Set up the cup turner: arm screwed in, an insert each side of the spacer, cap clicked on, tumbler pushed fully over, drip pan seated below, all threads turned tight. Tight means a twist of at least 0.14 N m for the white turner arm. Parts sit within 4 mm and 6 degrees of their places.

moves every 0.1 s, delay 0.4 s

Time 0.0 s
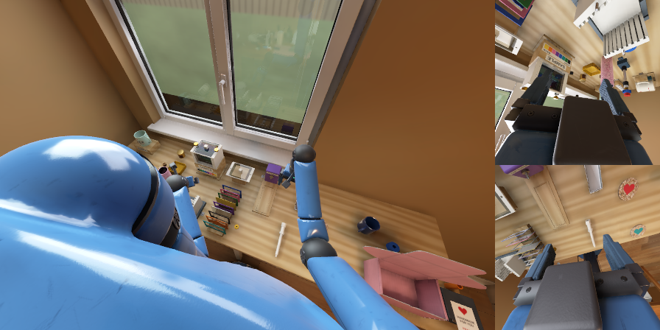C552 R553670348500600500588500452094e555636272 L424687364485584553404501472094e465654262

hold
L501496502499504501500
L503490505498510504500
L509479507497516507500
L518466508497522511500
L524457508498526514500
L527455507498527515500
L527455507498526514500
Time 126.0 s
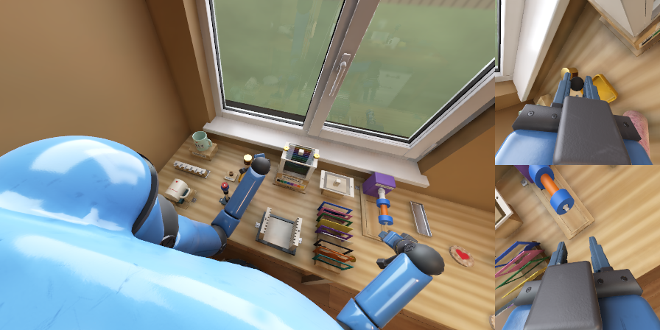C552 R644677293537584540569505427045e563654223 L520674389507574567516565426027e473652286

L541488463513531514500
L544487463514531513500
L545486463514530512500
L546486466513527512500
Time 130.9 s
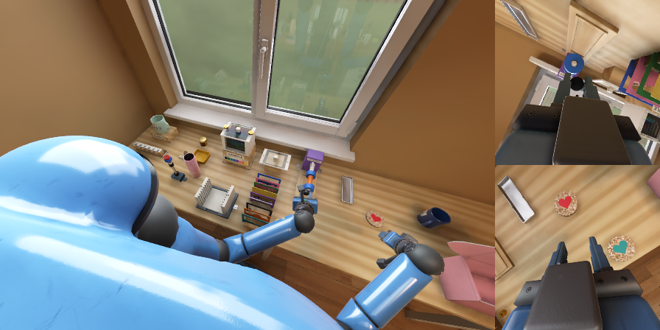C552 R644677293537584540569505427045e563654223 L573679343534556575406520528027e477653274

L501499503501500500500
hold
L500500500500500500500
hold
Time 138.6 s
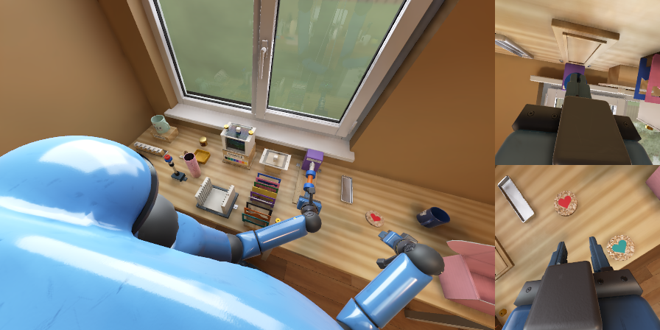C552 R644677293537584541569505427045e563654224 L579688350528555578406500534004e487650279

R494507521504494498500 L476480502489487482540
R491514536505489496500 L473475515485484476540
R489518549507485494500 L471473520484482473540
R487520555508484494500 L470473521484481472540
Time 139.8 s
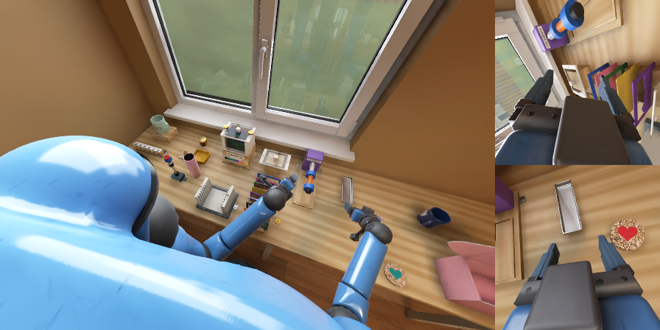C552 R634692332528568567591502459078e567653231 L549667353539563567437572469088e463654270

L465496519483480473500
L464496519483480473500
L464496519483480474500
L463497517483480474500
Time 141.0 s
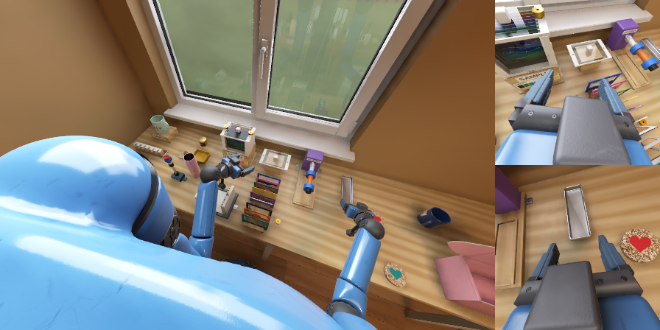C552 R632694339527565571594500465078e568652233 L500658377557550565571510430088e461654262

hold
hold
L482499504493494487500
L464498508486487474500
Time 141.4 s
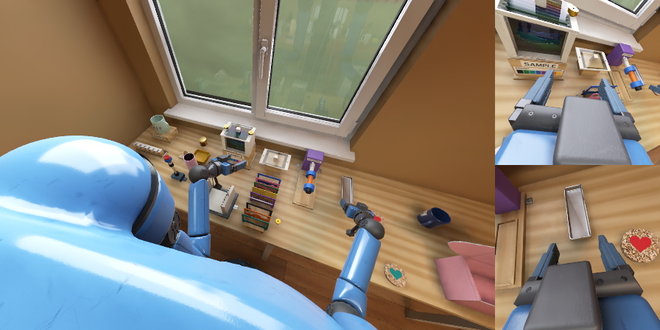C552 R632694339527565571594500465078e568652233 L490658380559544568580480443088e462654263

L458498509484485469500
L459499507485486469500
L458500505485486468500
L458501504485487467500
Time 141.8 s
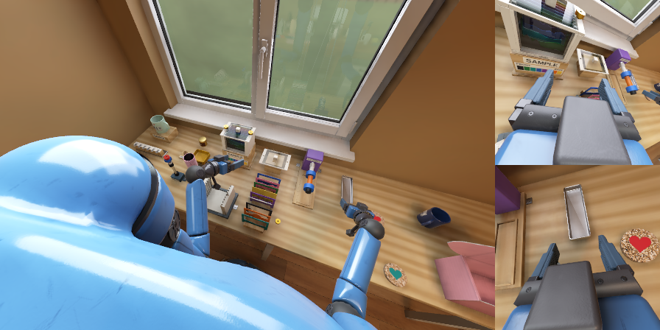C552 R632694339527565571594500465078e568652233 L485657381560541569580465451088e462654264

L459503503486488468500
L459506502486489467500
L460509501487489466500
L461511499487490467500
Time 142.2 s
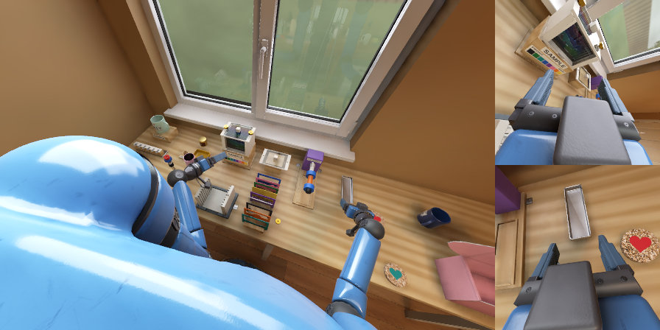C552 R632694339527565571594500465078e568652233 L468657383562529573563426476088e462654268

L464513498488491466500
L467514497489491466500
L471515495489491465500
L474515494490491465500
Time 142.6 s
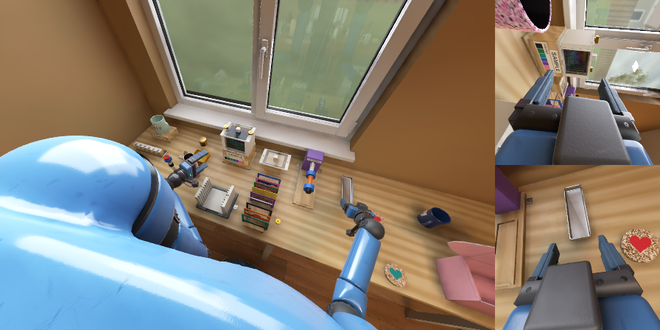C552 R632694339527565571594500465078e568652233 L450660384560513579519402503088e460654272

L478516493491491465500
L481517491491492465500
L483518490492492464500
L485518489493492464500
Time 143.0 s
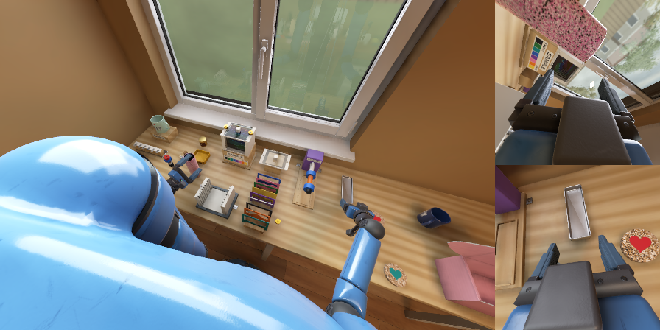C552 R632694339527565571594500465078e568652233 L435666382552498586464408519088e458654274

L488519489494492464500
L490519490495493466500
L493515495496495474500
L496510499497496482500
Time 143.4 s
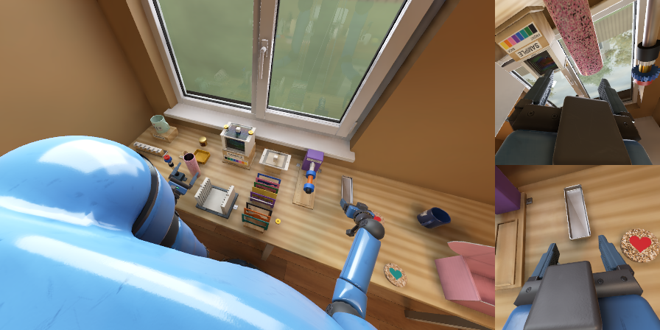C552 R632694339527565571594500465078e568652233 L425674378533484593416450521088e459654272

L499506501499498490500
L500502500500499497500
hold
L500499500
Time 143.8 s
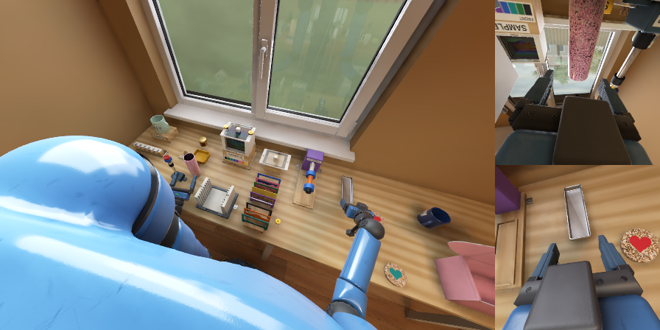C552 R632694339527565571594500465078e568652233 L421681375517479596402491515088e461654270

hold
hold
hold
L501498510
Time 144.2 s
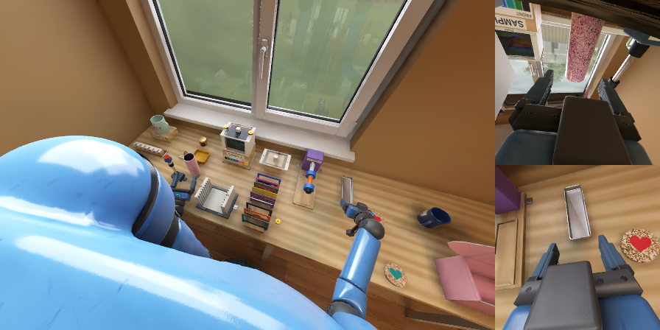C552 R632694339527565571594500465078e568652233 L421683375512479597401501513088e462654269

L502495520
L503494524
L503495523
L503495521
L503496519
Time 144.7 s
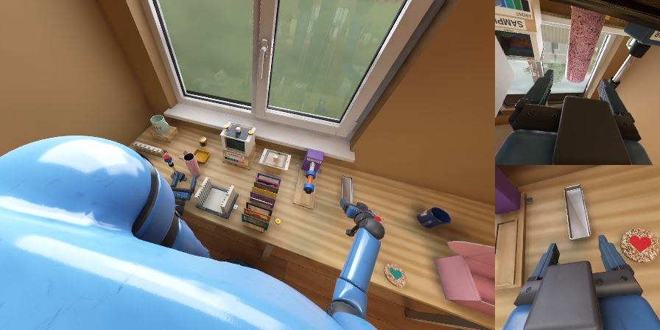C552 R632694339527565571594500465078e568652233 L421682377512479597401500513088e461654270

L502496517
L502496515
L502496514
L502498512
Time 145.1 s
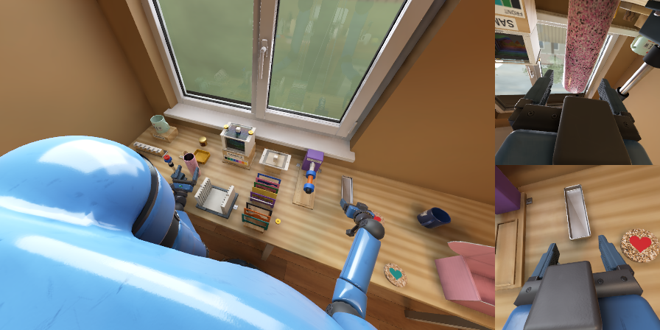C552 R632694338527565571594500465078e568652233 L422680387513479597401500513088e458654274

L501499507
hold
hold
L500499499500500500460
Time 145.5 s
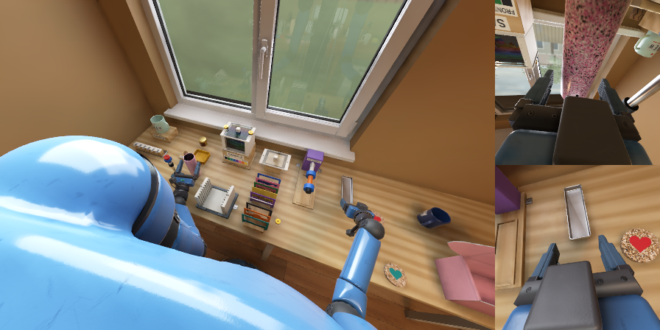C552 R632694339527565571594500465078e568652233 L424678394513479597401500513088e456654278

L500499499500500500460
L500500500500500500460
hold
hold
L500500499500500500460
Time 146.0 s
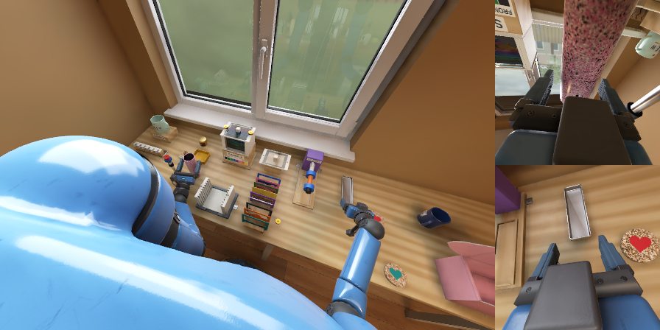C552 R632694339527565571594500465078e568652233 L424678396513479597401500513088e455653279

L500499499500500500460
L500500500500500500490
L500500500500500500490
L500500500500500500490
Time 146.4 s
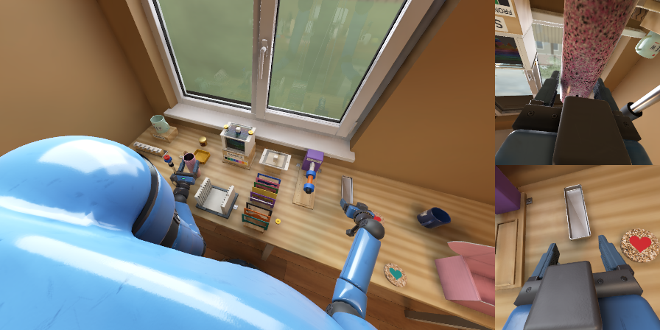C552 R632694339527565571594500465078e568652233 L424678396513479597401500513060e455653279

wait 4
L500488495500500501500
L503476491501502504500
L515465493503505516500
L527461497505508528500
L535465499507509534500
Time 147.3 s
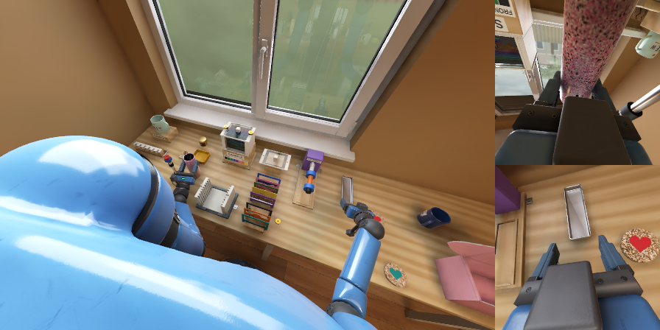C552 R632694339527565571594500465078e568652233 L424678396513479597401500513059e455653280

L538472500508509536500
L540479499509509536500
L540484498511509536500
L542488496513508536500
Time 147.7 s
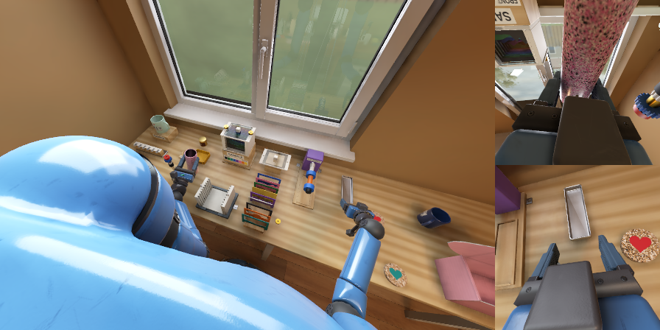C552 R632694339527565571594500465078e568652233 L430665393524480595405476519059e459654274

L545491495514508535500
L548494494516508534500
L550497492519509532500
L553500490521510531500
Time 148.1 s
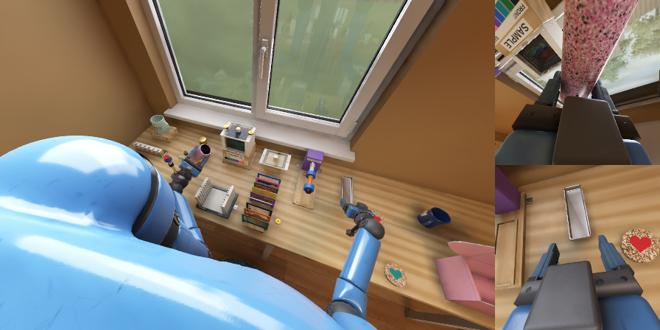C552 R632694338527565571594500465078e568652233 L445656393543487589430432524059e460654272

L555501489522510530500
L556502488523511529500
L555504487523513528500
L554504487524514527500
